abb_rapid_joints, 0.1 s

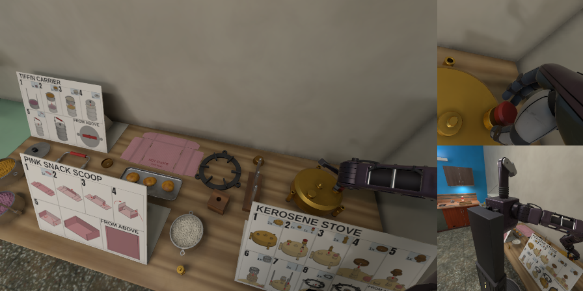R joints 73 68 -121 93 32 -57 124, 416 -452 125, -1 0 -100, 47 -88 0, 35, tips 13 16 105, 20 63 106, 5 64 105, -8 33 54, -18 32 49. Torso joints 862. Base. Camera 126 -10 757, 62 -5 -78, -8 -100 0
MoveAbsJ [72.7,68.3,-121.2,93.2,31.6,-56.7,124.2], vmax, fine, tool0;
g_MoveTo 35.2;
Set_thumb [12.7,15.6,104.5];
Set_index [20.4,63.1,105.7];
Set_middle [4.9,63.7,105.1];
Set_ring [-8.3,33.5,54.1];
Set_little [-17.8,32.5,48.5];
Set_torso [862.0];
Set_base [0.0,0.0,0.0];

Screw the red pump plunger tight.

MoveAbsJ [71.8,74.4,-122.1,93.4,18.3,-37.1,109.2], vmax, fine, tool0;
g_MoveTo 35.0;
Set_thumb [12.8,15.1,104.5];
Set_index [20.4,63.5,105.8];
Set_middle [4.9,64.1,105.1];
Set_ring [-8.3,33.5,54.9];
Set_little [-17.3,33.0,49.9];
Set_base [0.0,-0.2,0.0];
